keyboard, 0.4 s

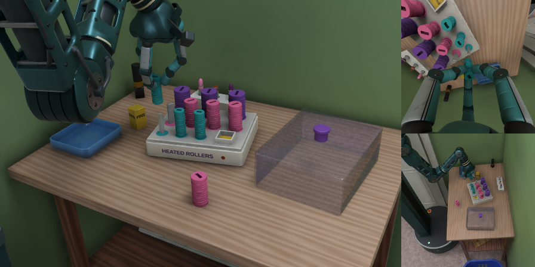R -107 346 850, -11 99 11, -98 -9 -18, 16, tips 0 -15 152, 15 9 152, -15 9 152. Camera 1309, -3 49 87, 100 5 0

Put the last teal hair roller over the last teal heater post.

> d2 f12 s6 k2 q3 x14 index -1 -1 0 middle 0 1 1
